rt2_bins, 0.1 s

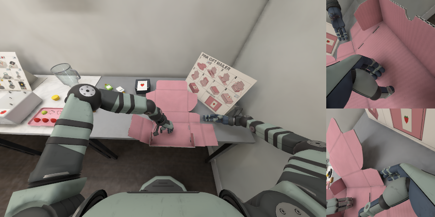R 503 -288 867, -13 99 1, 72 10 -68, 81, tips 13 -11 103, 18 88 104, 4 90 106, -11 90 102. L 433 -14 820, -4 24 -97, -16 96 25, 35, tips 12 -16 104, 18 -63 105, 3 -63 105, -10 -64 103. Base. Head 0 52. Camera 127 -1 1453, 61 0 -79, 0 -100 0

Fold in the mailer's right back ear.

0 137 133 127 129 139 129 0 128 128 128 128 128 128 128 128 128 128 128 128 128 128 128 128 128 128 109 128 128 128 128 128 128 128 128 128 128 128 128 128 128 128 128 128
